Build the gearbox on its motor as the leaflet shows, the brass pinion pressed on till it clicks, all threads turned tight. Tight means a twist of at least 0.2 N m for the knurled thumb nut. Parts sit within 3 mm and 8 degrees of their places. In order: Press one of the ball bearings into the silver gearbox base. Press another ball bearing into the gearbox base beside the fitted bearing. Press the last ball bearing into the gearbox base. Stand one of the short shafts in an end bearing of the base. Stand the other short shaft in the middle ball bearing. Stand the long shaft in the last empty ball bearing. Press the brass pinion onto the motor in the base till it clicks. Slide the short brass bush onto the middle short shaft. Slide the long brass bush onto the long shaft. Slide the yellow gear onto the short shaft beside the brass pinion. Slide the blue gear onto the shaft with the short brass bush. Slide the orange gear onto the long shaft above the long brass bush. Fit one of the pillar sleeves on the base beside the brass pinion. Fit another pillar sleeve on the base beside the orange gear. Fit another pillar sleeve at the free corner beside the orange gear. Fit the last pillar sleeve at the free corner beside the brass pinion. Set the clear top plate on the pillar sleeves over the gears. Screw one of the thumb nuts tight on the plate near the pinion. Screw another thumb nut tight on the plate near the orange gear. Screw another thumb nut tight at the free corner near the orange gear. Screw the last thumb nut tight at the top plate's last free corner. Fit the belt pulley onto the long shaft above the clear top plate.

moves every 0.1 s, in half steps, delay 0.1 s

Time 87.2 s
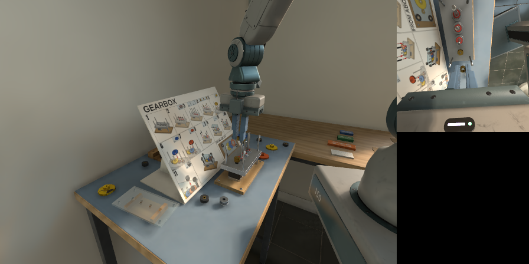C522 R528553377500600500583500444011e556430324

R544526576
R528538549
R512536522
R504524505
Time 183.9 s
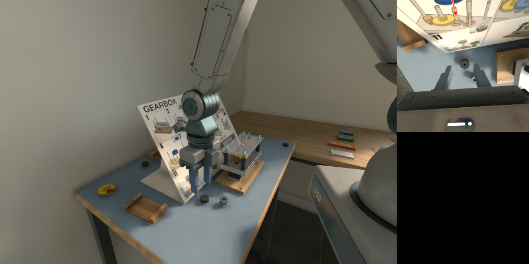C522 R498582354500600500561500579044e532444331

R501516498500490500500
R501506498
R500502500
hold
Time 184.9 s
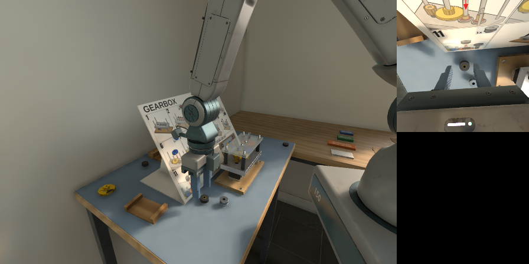C522 R500584354500600500556500583044e531446333

R506514499
R504508500
hold
hold
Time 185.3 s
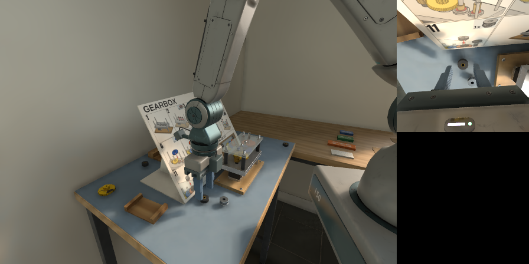C522 R501586354500600500556500583044e531446334

hold
R498510499
R498520499
R500528500
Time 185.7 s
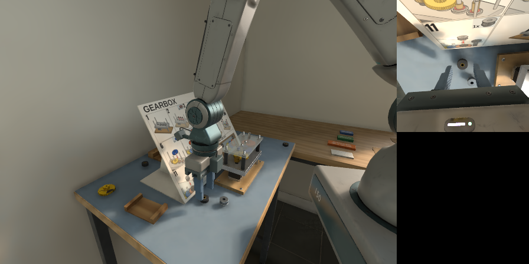C522 R501586354500600500556500583044e530447335

R500526500
R501520498
R498512499
hold
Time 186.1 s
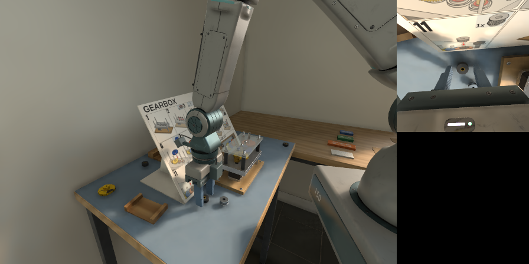C522 R501592353500600500556500583044e527450337

R500502500500500500460
R500500500500500500460
R500500500500500500475
hold
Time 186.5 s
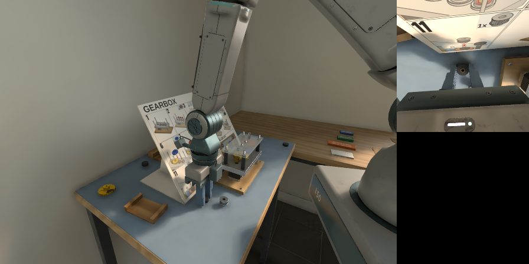C522 R501592353500600500556500583025e526451337

R502498501500498500500
R502486501500490500500
R502470501500478500500
R504456500500454500500
R508448503499430502500
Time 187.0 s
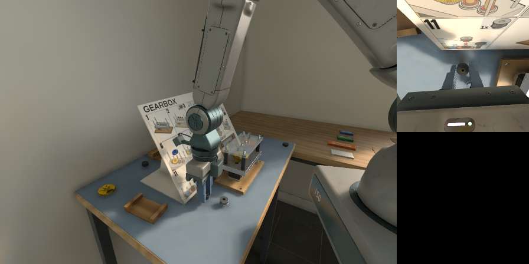C522 R501588354500600500546500589025e528449337

R513442506500416500500
R518440509500412500500
R524444511500410500500
R530448512498410499500
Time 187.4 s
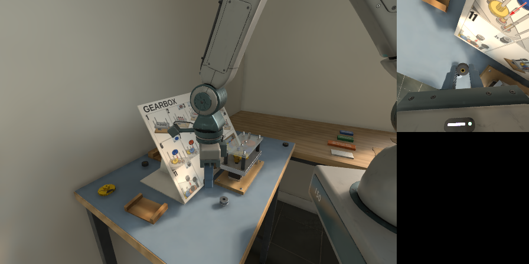C522 R504577355500600500489500599025e540441338

R535450515498410499500
R537452517500410500500
R541456517500410500500
R543458518500410500500
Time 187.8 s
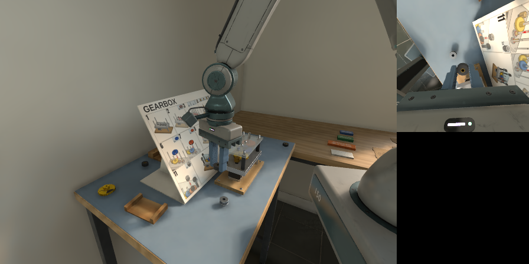C522 R511567358500600500432500573025e554435340

R547462519500410500500
R549464520499410502500
R549468520499410502500
R548470521498410499500
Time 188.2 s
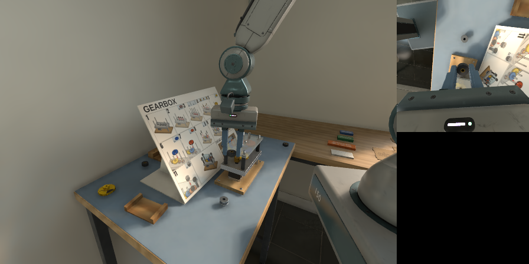C522 R521559362499600500402499519025e567430339

R548476521500414500500
R546484520500422500500
R535500513500442500500
R516512508500466500500
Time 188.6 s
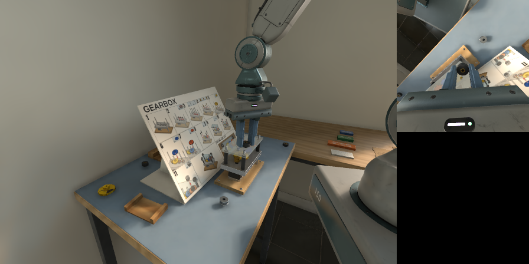C522 R531554366500600500407500463025e576427335

R505514503500484500500
R503508502500492500500
hold
hold
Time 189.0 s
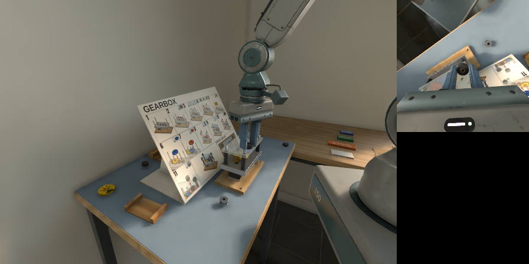C522 R532557367500600500412500452025e577428337

hold
R494506510
R490510520
R490512520
R495510511
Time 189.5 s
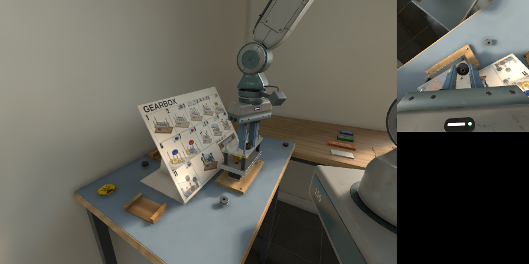C522 R531558369500600500412500452025e576429340

R499510502
R500508500
R500508500
R500508500
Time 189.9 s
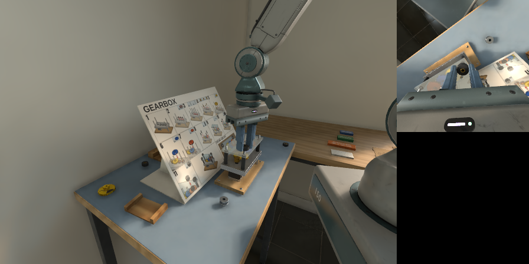C522 R530560370500600500412500452025e575430343

R500506500
hold
hold
hold
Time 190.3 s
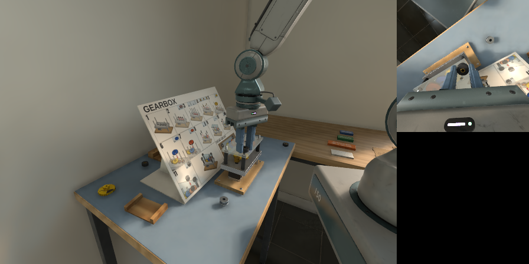C522 R530561370500600500412500452025e575431344

R500502500
R500504500
R500506500
R500504500500506500500
R500502500500532500500
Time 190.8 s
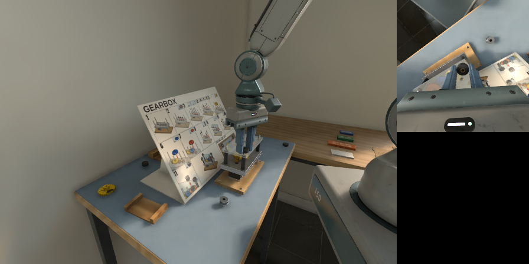C522 R530562370500600500412500452025e574431344

R500502500501564498500
R500502500501594498500
R500502500500616500500
R500502500500626500500
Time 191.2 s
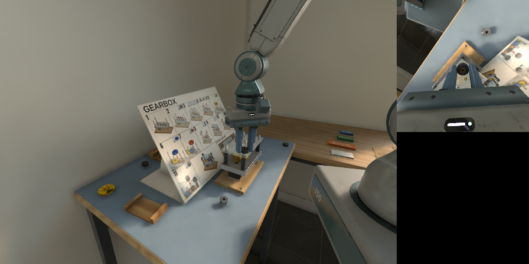C522 R531562370500600500401500489025e572430343

R500502500501628498500
R497502501498630499500
R497502501498630499500
R497502501500630500500
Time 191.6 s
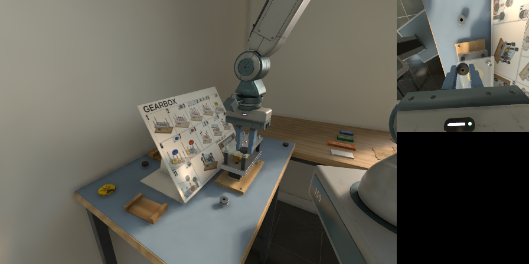C522 R531562370500600500428500570025e569430339

R497502501501628498500
R497502501498628499500
R496502502500630500500
R496502502500630500500
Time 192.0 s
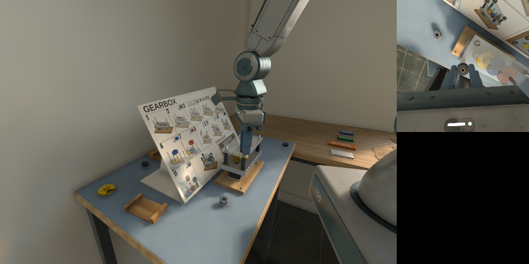C522 R531562370500600500510500600025e565430336

R496502502500630500500
R498502503500628500500
R498502503500628500500
R498502503500630500500
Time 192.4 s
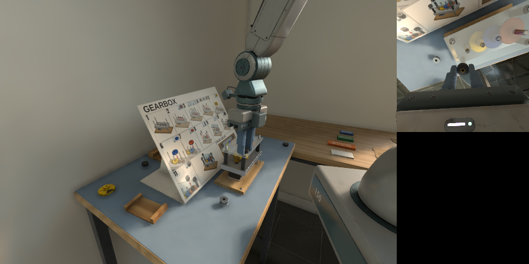C522 R531562370500600500584500554025e562430332

R498502503500630500500
R498502503500630500500
R498500503501630498500
R500500504501630498500
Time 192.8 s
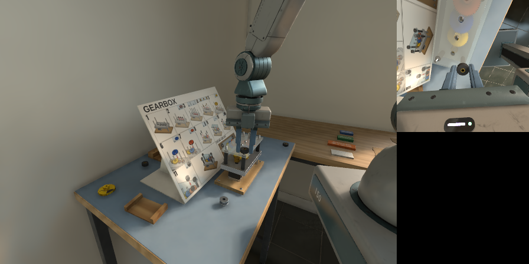C522 R531562369500600500595500468025e558430329

R500500504500628500500
R500500504500628500500
R501500503498626499500
R501500503498612499500
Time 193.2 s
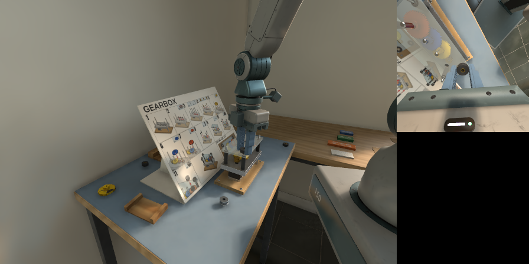C522 R530562370500600500535500406025e554431325

R501500503498588499500
R501500503501552498500
hold
hold
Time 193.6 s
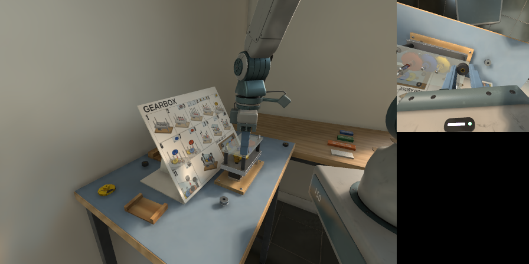C522 R530562370500600500474500403025e550432322

R499500502500502500500
hold
R501500503500500500500
hold
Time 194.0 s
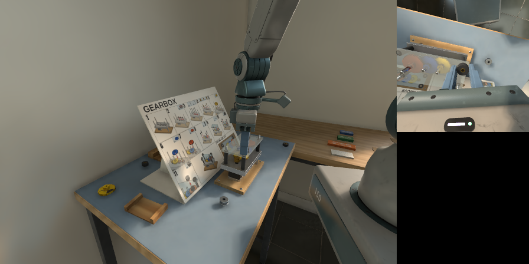C522 R530562370500600500472500404025e550432322

hold
R501500503500500500510
R501500503500500500508
hold
hold
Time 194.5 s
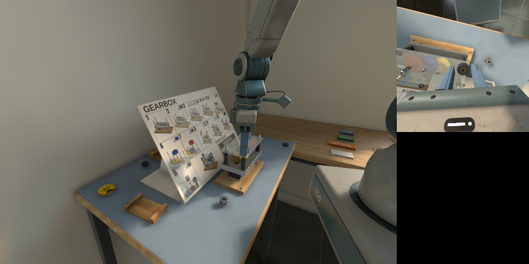C522 R531562370500600500471500404033e550432322

R499500497500490500500
R498500499500450500500
R500500500500406500500
R502500501500380500500
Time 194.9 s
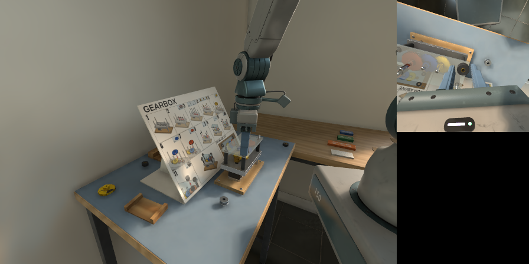C522 R530562370500600500484500401033e551432323

R502500501500374500500
R500500500500372500500
R500500500499372502500
R500500500499372502500
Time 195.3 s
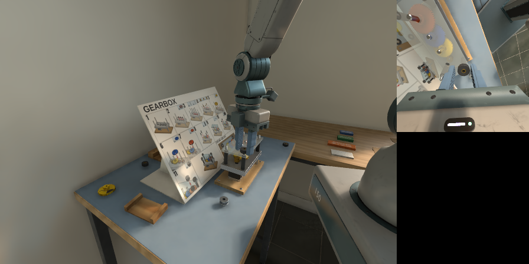C522 R530562370500600500565500424033e555431327

R500500500500374500500
R498500499500374500500
R500500500500372500500
R500500500499372502500
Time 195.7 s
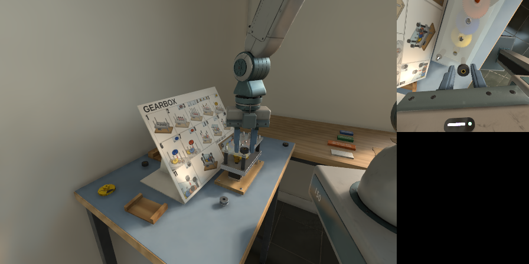C522 R530562370500600500600500503033e559430330

R500500500499372502500
R500500500500374500500
R500498500500374500500
R500500500500372500500
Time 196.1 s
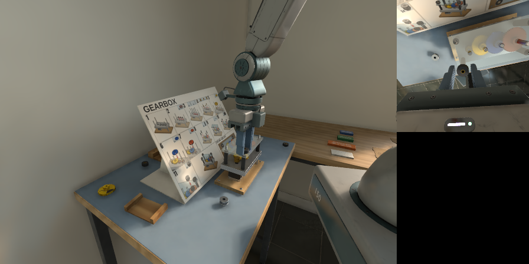C522 R530562370500600500560500580033e563430334

R500500500499372502500
R500500500499372502500
R500500500500374500500
R501500498502374501500
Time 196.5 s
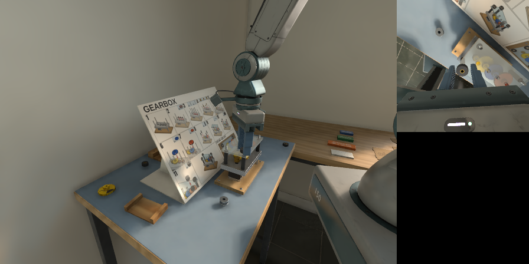C522 R530562370500600500474500597033e566430337

R500500500500372500500
R502500501499372502500
R500500500499382502467
R500500500500424500500
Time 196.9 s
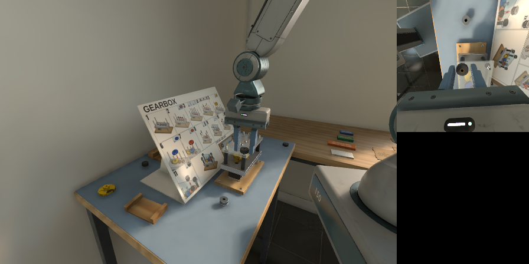C522 R530562370500600500408500540033e569430340

hold
hold
R500500500500508500500
R500500500500550500500
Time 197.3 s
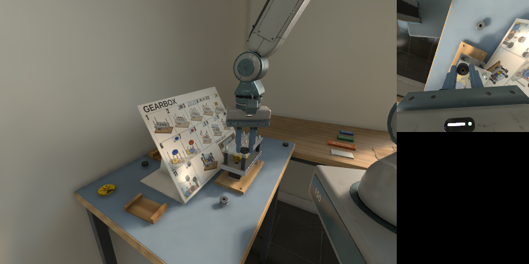C522 R531562370500600500400500507025e571430341

R500500500500596500500
R498500499500622500500
R497500501500626500500
R497500501501628498500
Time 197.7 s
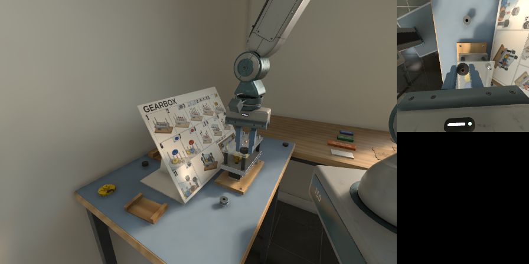C522 R531562370500600500419500558025e569430339

R497500501501628498500
R497500501500628500500
R496500502500628500500
R496500502500628500500
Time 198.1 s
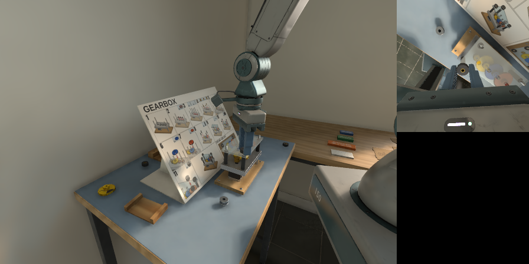C522 R531562370500600500494500600025e565430336

R496500502500628500500
R496500502500628500500
R498500503500628500500
R498500503500628500500
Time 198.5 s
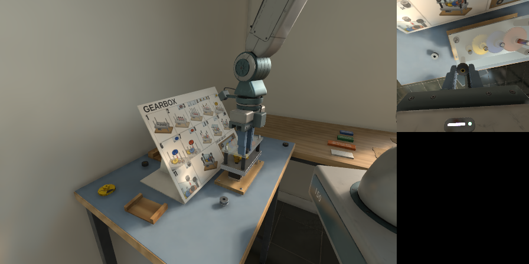C522 R531562370500600500575500567025e562430333

R498500503500628500500
R498500503501628498500
R498500503501628498500e483502489
R498500503501628498500
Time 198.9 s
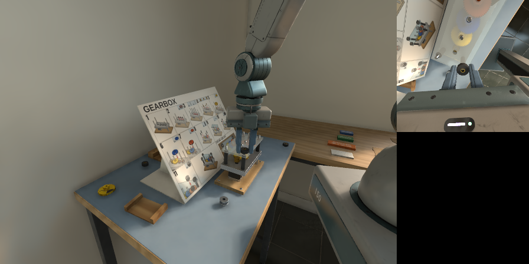C522 R531562369500600500599500483025e558430329

R500500504500628500500
R500500504501628498500
R500500504499628497500
R501500503498626499500
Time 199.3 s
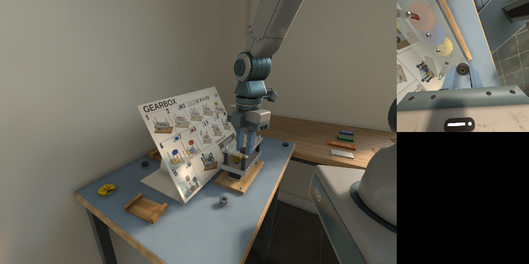C522 R530562370500600500548500412025e555431327

R501500503500618500500
R501500503500576500500
R501500503500532500500
hold
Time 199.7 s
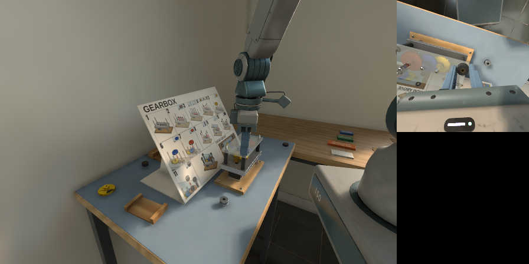C522 R530562370500600500474500403025e550432323

hold
R499500502500498500510
R501500503500498500508
R500500500500490500500
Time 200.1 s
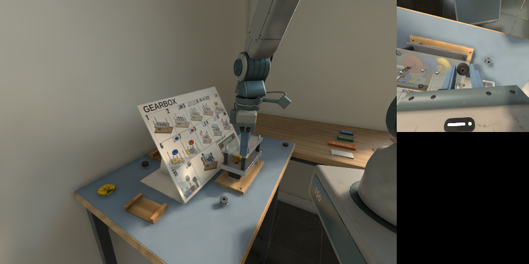C522 R530562370500600500471500404035e550432323

R501500498500450500500
R501500498500406500500
R502500501500380500500
R500500500500374500500
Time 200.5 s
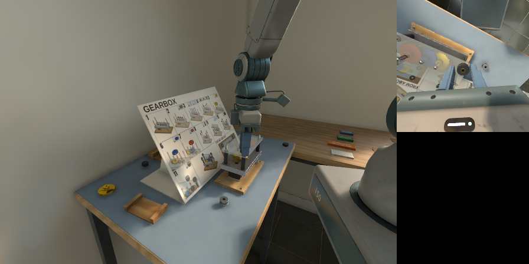C522 R531562370500600500504500400033e552431324

R500500500500372500500
R500500500500372500500
R500500500500372500500
R500500500500374500500
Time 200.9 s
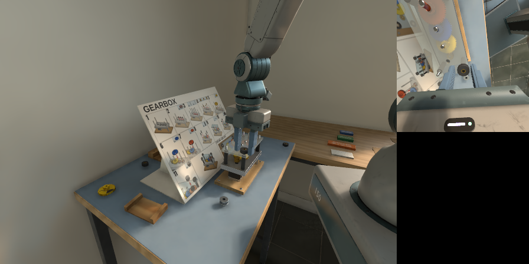C522 R531562370500600500580500441033e556430328

R500500500500374500500
R500500500499372502500
R500500500499372502500
R500498500500372500500
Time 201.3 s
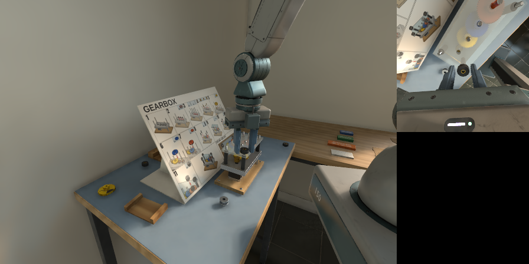C522 R530562370500600500597500526033e560430332

R500498500500374500500
R500500500500374500500
R500500500500372500500
R500500500500372500500
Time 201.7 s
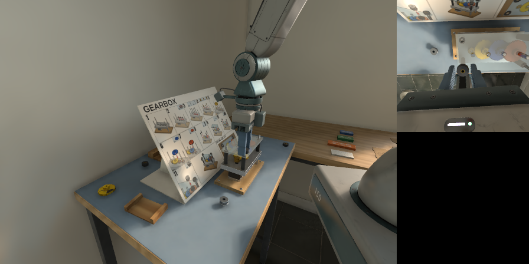C522 R530562370500600500541500591033e564430335

R500500500500372500500
R500500500500374500500
R500500500499374502500
R500500500499372502500
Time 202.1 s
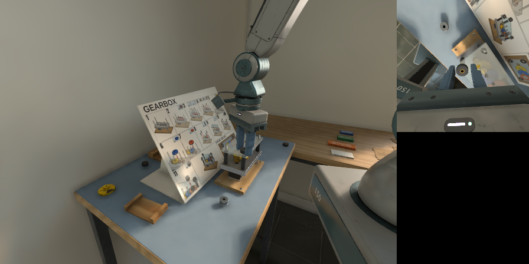C522 R530562370500600500454500589033e567430338

R502500501500372500500
R500500500500382500467
R500500500500424500500
hold
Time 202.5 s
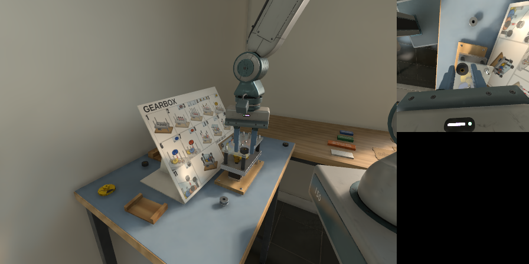C522 R531562370501600500402501521026e570430341

hold
R499500502499508502500
R499500502500550500500
R499500502502596501500
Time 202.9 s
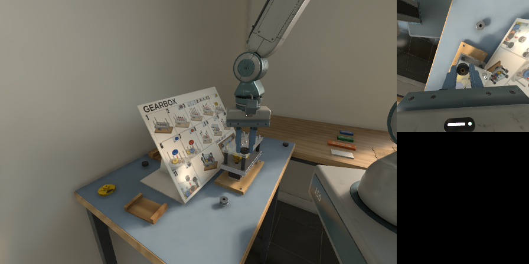C522 R531562370501600500400501509025e571430342

R499500502502622501500
R497500501501628498500
R497500501501628498500
R497500501501630498500
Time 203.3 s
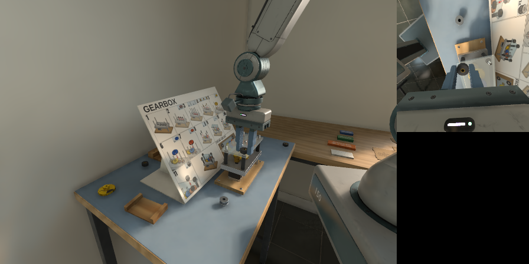C522 R531562370500600500433500574025e568430339

R497500501500630500500
R496500502500628500500
R496500502500628500500
R498500503500628500500
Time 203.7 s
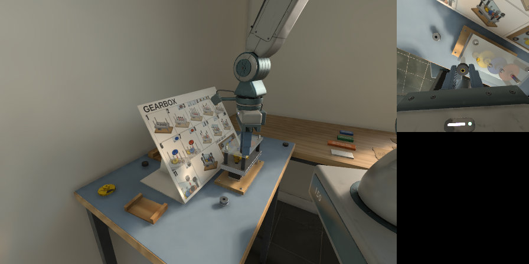C522 R531562370500600500516500599025e564430336

R498502503501630498500
R498502503501630498500
R498502503501630498500
R498502503501628498500
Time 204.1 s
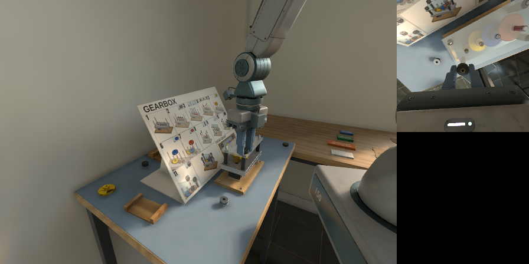C522 R531562370500600499587500549025e561430332

R498502503501628498500
R498502503501630498500
R498502503501630498500
R498502503501630498500
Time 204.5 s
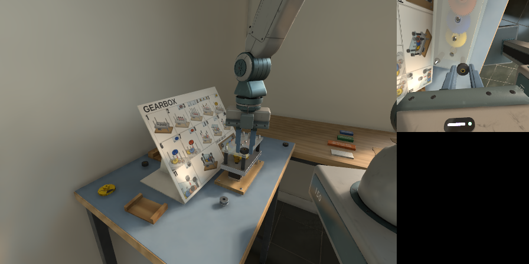C522 R531562370500600500593500462025e557430329

R500502504501628498500e479506484
R500502504501628498500
R501502503501628498500
R501502503500620500500
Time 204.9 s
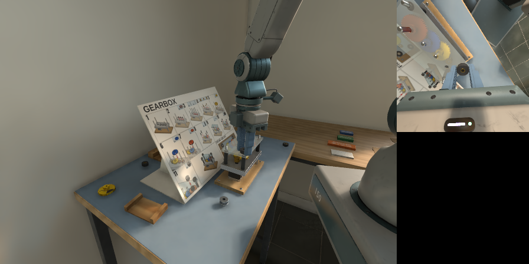C522 R531562370500600500529500404025e553431325

R499502502500578500500
R499502502500534500500
hold
hold
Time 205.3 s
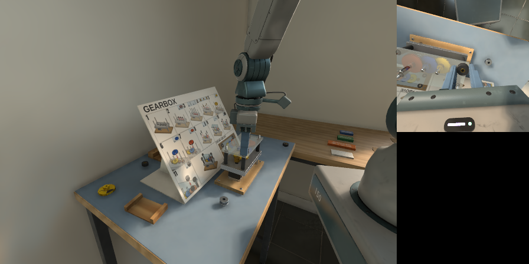C522 R531562370500600500472500404025e550432322

R500500500
hold
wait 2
R500500500500500500510
R500500500500500500508
